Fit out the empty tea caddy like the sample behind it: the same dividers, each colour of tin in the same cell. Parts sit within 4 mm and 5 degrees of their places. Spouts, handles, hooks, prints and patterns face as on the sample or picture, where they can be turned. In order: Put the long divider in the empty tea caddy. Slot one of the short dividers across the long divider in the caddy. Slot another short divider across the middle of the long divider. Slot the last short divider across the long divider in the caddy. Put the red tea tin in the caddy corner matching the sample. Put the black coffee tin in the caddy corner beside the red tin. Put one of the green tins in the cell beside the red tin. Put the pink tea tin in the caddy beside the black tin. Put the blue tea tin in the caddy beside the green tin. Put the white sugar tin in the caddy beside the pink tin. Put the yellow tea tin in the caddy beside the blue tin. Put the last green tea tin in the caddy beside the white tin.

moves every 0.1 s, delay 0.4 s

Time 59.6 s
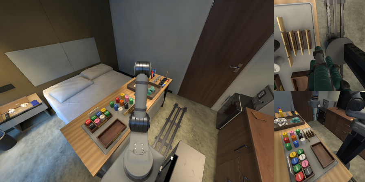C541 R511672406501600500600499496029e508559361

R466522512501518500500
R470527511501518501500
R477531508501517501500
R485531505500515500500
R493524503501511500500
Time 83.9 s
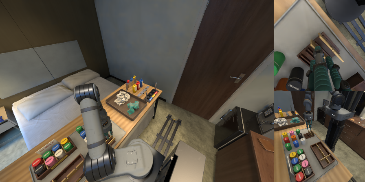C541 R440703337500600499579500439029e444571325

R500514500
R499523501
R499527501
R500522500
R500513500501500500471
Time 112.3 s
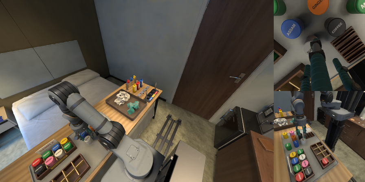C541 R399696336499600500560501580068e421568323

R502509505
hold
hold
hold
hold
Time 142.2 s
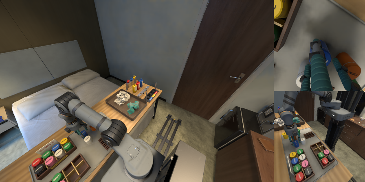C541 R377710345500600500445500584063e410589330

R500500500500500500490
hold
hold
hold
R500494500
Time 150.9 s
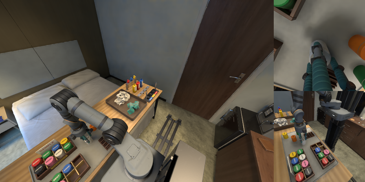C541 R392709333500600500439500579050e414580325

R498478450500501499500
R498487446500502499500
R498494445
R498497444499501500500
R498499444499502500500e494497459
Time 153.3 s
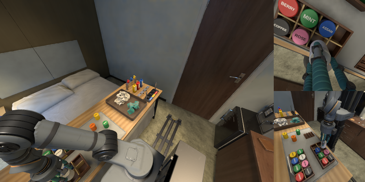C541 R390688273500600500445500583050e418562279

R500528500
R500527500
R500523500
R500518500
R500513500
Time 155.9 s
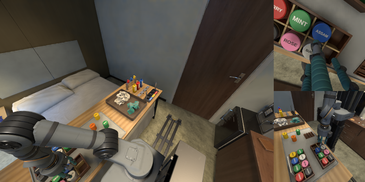C541 R389696282499600500445500583061e412567285

R500500557
R500500557
R500500557
R500500557
R500499557
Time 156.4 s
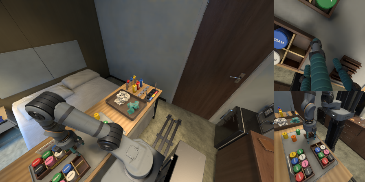C541 R390695312500600499444501583068e415568308

R500500557
R500500556
R500500556
R500499556
R500500557
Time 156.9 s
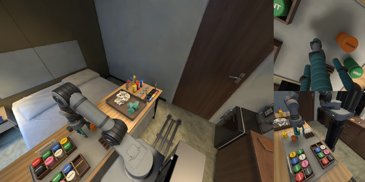C541 R390695343501600499444501583068e420572329

R500501557501501501500
R499504553
R499509546
R498512532
R498512517
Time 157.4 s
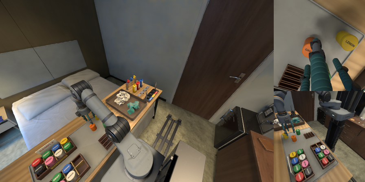C541 R390695373501600499444501583068e425582346

R498509507
R499504502
hold
hold
hold
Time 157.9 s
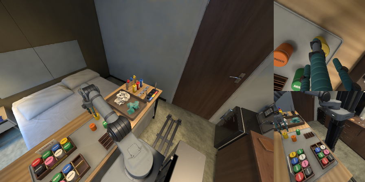C541 R391700394500600499445501584068e427597357

hold
R500505500
R501510501
R501516501
R500519501
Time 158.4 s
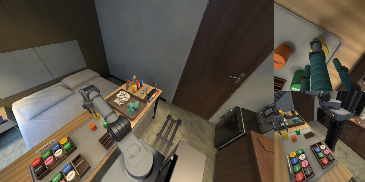C541 R390701394500600500445500584068e427598358

R499515501
R500509500500500500460
R500504500500500500460
R500502500500500500460
R500501500500500500460
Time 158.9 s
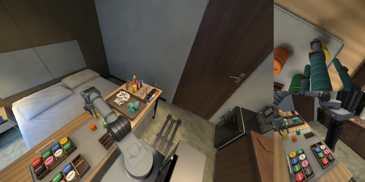C541 R391708395500600500445500584068e426602359

R500500500500500500460
R500500500500500500490
R500500500500500500490
R500500500500500500490
hold
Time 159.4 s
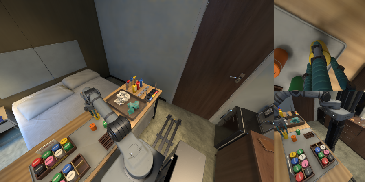C541 R391710395500600500445500583051e426605359

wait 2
R500495500
R500487499
R500475495500499500500
R500465489
R500463476500499500500
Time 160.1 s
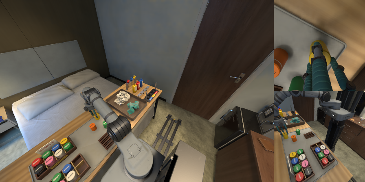C541 R391710395500600500445500583050e426604359

R500467464
R499475455500499499500
R498482450499499499500
R498490448499499499500
R499495448
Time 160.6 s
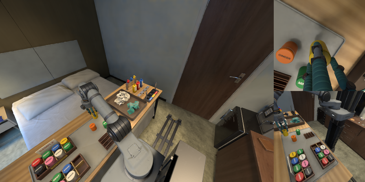C541 R390695387499600501444499583050e427590354

R499498447499499499500
R499499447
R498500447499499500500
R498500447499499500500
R499500448
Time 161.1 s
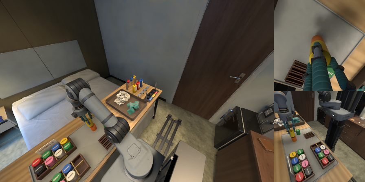C541 R389687360500600501443499582050e426573338

R499500448500499499500
R498500447
R498500448499499500500
R499500448499499500500
R499500449499498500500
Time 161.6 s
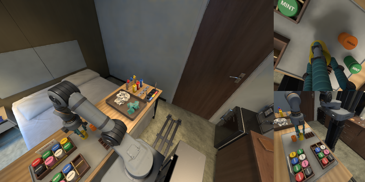C541 R388687332500600500441500581050e423566322

R498500455
R499500463
R500502476
R500503487
hold
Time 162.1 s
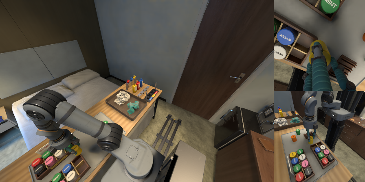C541 R387687304500600500439500580050e419563303

hold
hold
R499504500
R499510500
R499519500
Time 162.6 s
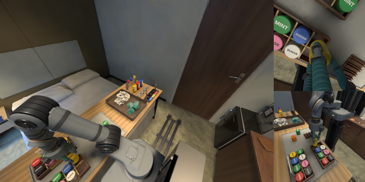C541 R387688295500600500439500580050e418563295

R499525500
R499528500
R500527500
R500523501
R500517501
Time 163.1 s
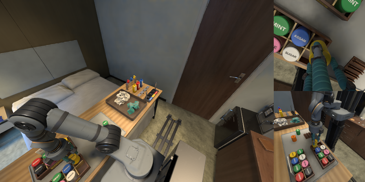C541 R387694295500600500439500580050e415566295

R500512500
R500508500
R500504500
hold
R500501500
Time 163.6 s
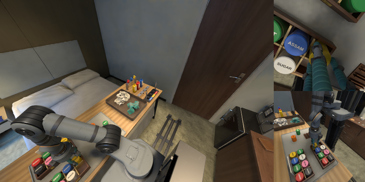C541 R387707295500600500439500580050e407576295

hold
R500501500500500500511
hold
hold
R500500500
R500499500
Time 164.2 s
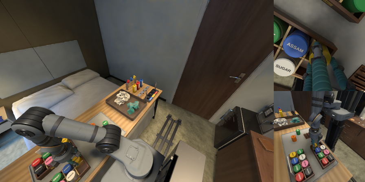C541 R387708295500600500439500580050e406577295

R500493500
R500485501
R502479504
R505476510
R511482524
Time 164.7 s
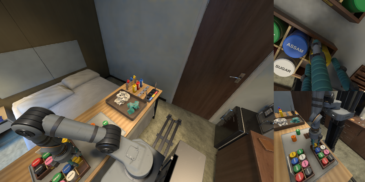C541 R387708295500600500439500580061e406578295

R517491538500500500507
R521497548
R523499550
R523500550
R523500550
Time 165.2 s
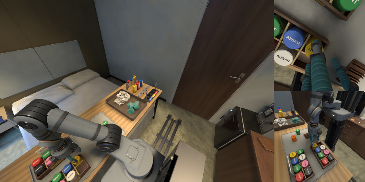C541 R389698300500600500439500579061e412569300

R522500551
R523500551
R523500551
R522500551
R522501550
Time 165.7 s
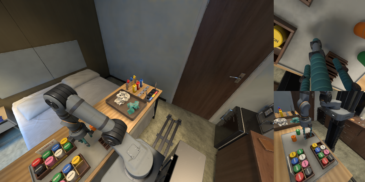C541 R401697326499600500439500579068e422567321

R522501549
R520503544
R516506536
R510509523
R505509512
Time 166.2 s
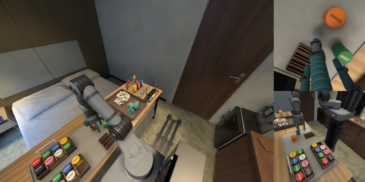C541 R413697354500600499439500579068e434569341

R501505504
R500501501501499500500
hold
hold
hold
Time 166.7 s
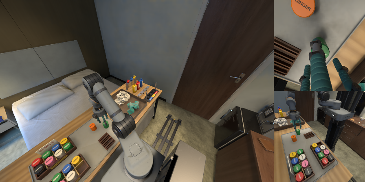C541 R421701370500600499439500579068e440573352

hold
R500505500
R500510500500501500500
R500516500
R500518500
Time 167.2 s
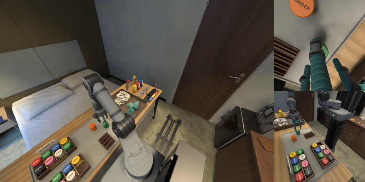C541 R421701370500600500439500579068e440573353

R500514500
R500508501500500500460
R500504500500500500460
R500502500500500500460
R500501500500500500460
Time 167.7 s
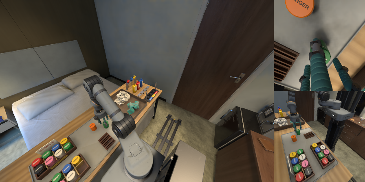C541 R421708370500600500439500579068e438578355

R500501500500500500460
R500500500500500500490
R500500500500500500490
R500500500500500500490
hold
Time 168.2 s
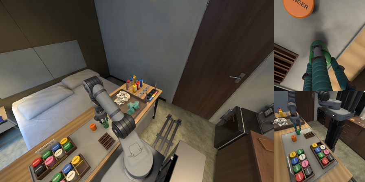C541 R421710371500600500439500579050e437580356

hold
R500495500
R500487499
R499475495
R498466489
R495464477
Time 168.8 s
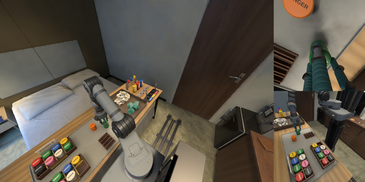C541 R421710371500600500439500579050e437580356

R492467466500499499500
R489475457
R487483452
R487491450
R487495450
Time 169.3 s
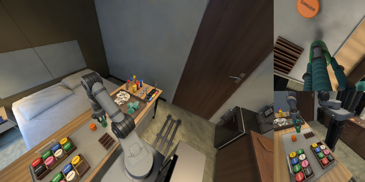C541 R420696365499600500439499579050e440569348

R487498449
R487499449
R487500449
R487500449499499500500
R488500449
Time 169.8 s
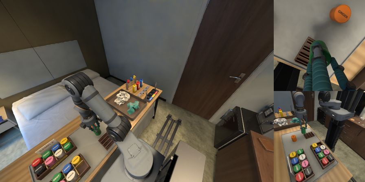C541 R413687340500600501439500579050e436560328

R487500450
R487500450
R488500451
R489500456
R491500464
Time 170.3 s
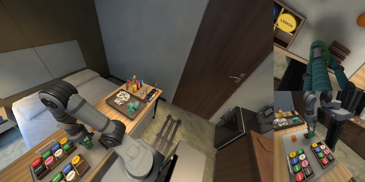C541 R406687313500600500438500579050e428558308

R494501477
R497503489
R499502496
hold
hold
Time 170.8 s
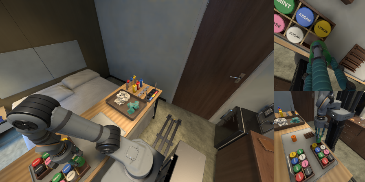C541 R400687288501600500438500578050e423559291

hold
R500505500
R499511500
R499519500500499501500
R499524500
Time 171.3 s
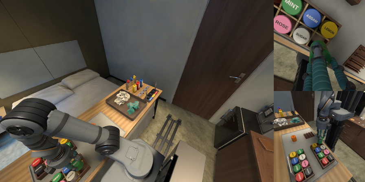C541 R399688285500600500438500579050e422559288

R500527500
R499527500
R499523501
R500518501
R501513500
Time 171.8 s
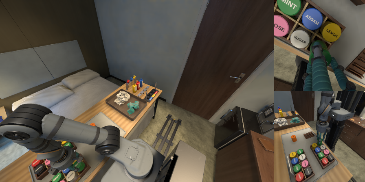C541 R399697285500600500437500578050e416565287

R501509500
R500504500
hold
hold
R500502500500500500511
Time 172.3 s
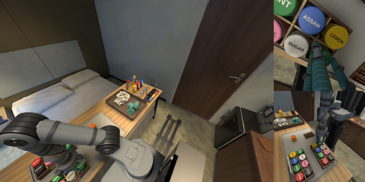C541 R399708285500600500437500578050e408574286

hold
hold
hold
R500496500e500496498
R500491500
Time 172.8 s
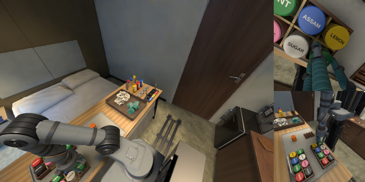C541 R399709285500600500437500578054e407575286

R499487500
R499486500
R499486500
R500486501e501486490
R501486503501500500500e501486490
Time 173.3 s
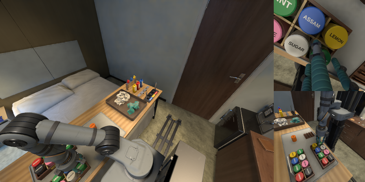C541 R399707285500600500437500578061e407575286

R501486501
R501474508
R500463518500500500539
R498466531
R496475540
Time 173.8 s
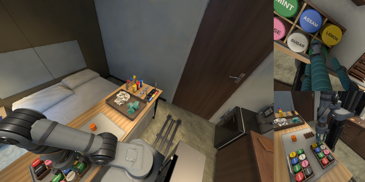C541 R399700286499600500437499578061e410568286

R494487545
R494495548
R496499544
R497500537
R497500525
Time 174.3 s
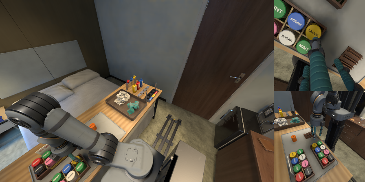C541 R397684300499600500437499578079e423557293

R498500515
R499500508
hold
hold
hold
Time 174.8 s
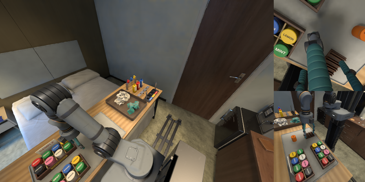C541 R396684319500600500437500578100e424558307

hold
hold
R500500499
hold
hold
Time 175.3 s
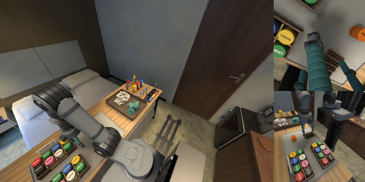C541 R395683320500600500437499578100e425559308

hold
hold
hold
hold
hold
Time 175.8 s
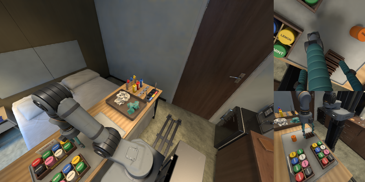C541 R395683320499600501437499578100e425559308

done
